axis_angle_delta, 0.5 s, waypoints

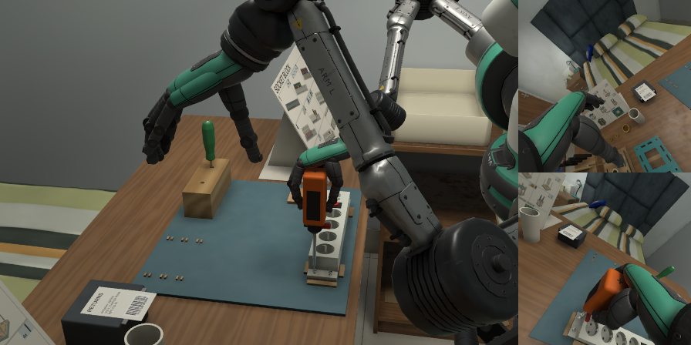R 415 -71 186, 10 16 -98, 99 -5 10, 36, tips 15 14 124, 25 65 125, 5 66 125, -10 43 56, -22 42 51. L 497 299 462, 0 -1 -100, -100 0 0, 96, tips 15 12 123, 21 -106 124, 4 -106 125, -13 -107 122, -28 -104 102. Base. Camera 286 948 775, 20 -87 -45, -98 -20 -3

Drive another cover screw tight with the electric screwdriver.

right position: 0.0 0.0 -0.6; gripper: 2.1; thumb: 0.3 3.8 -1.0; index: -0.4 -2.1 -0.8; middle: 0.0 -1.9 -0.9; ring: 0.0 -0.1 0.0; little: 0.1 0.0 0.1
left position: -0.1 0.0 0.0; rotation: 0.74 0.67 0.11 0.4
base: 0.0 0.0 0.0
